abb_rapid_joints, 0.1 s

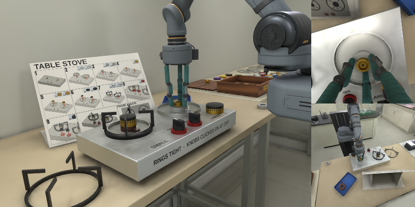R joints -61 66 30 111 -12 46 136, 483 108 105, 0 0 -100, 46 -89 0, 39. Torso joints 800. Camera -94 811 356, 68 -69 -27, -72 -69 -5
MoveAbsJ [-61.3,66.2,30.1,110.5,-11.7,45.9,135.5], vmax, fine, tool0;
g_MoveTo 38.8;
Set_torso [799.5];

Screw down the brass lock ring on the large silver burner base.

MoveAbsJ [-60.6,65.5,29.8,111.0,-11.7,45.6,129.9], vmax, fine, tool0;
